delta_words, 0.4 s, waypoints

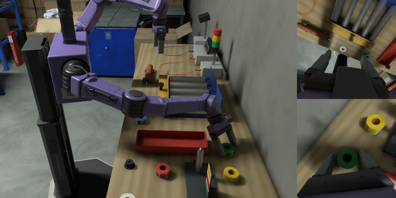R 340 775 849, 39 79 -48, -78 0 -63, 76. L 52 498 1314, 0 100 0, 20 0 -98, 94. Base. Camera 1649, 0 53 85, 100 0 0

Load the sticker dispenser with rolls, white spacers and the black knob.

R left 1 down 2 tipaway 0 close 31 L right 0 B500500500
